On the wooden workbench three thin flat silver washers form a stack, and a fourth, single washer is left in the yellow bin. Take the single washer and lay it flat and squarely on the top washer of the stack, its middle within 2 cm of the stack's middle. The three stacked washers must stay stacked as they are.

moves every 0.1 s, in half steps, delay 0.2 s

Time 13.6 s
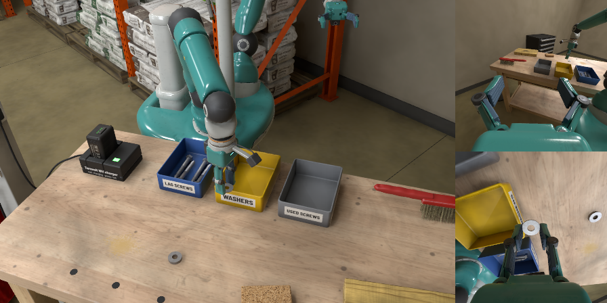C538 R488689459501600500441501419033e468608524 L589645604493507400400499507096e534604682

R432500426500518500500
R430502427498516500500
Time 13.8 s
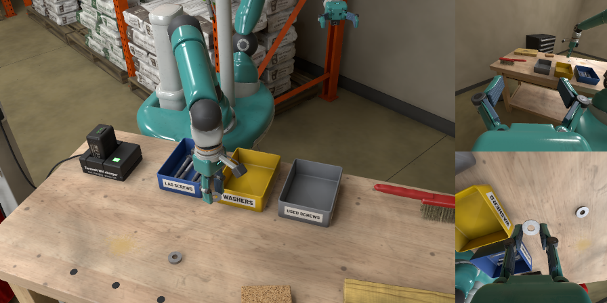C538 R479689448500600500434500425033e468614515 L589645604493507400400499507096e534604682

R432508428498516500500
R440516433499514502500
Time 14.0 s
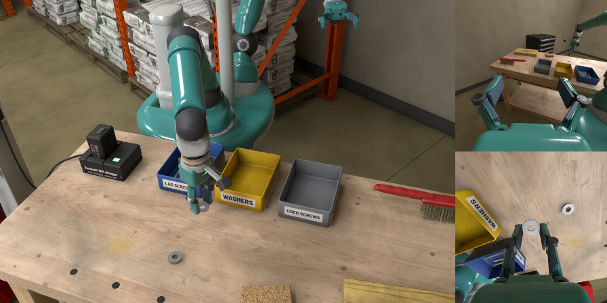C538 R473689442501600501430501428033e467617512 L589645604493507400400499507096e534604682

R451524446499510502500
R463530462498506500500
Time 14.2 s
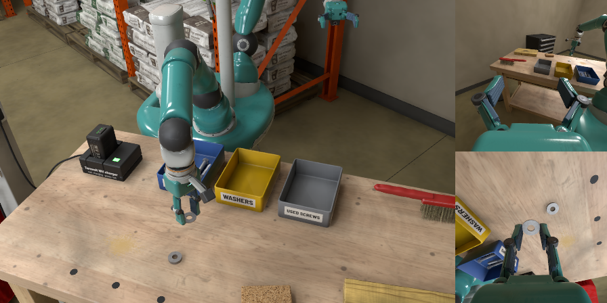C538 R465690434501600500426501433033e466623505 L589645604493507400400499507096e534604682

R478524477498504500500
R488518486
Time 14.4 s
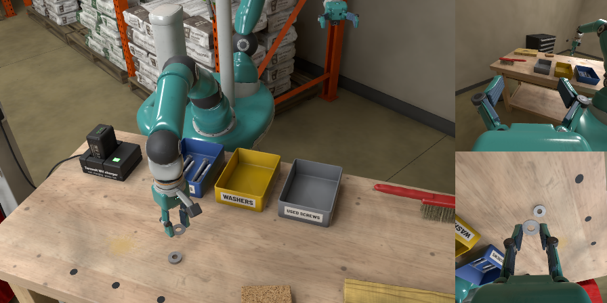C538 R460693428500600501423500436033e464631499 L589645604493507400400499507096e534604682

hold
hold
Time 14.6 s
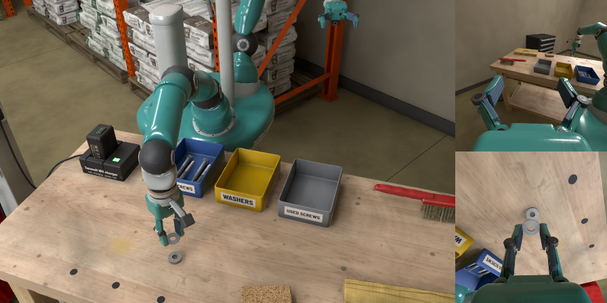C538 R457697425500600500422500437033e463636496 L589645604493507400400499507096e534604682

hold
R500498500
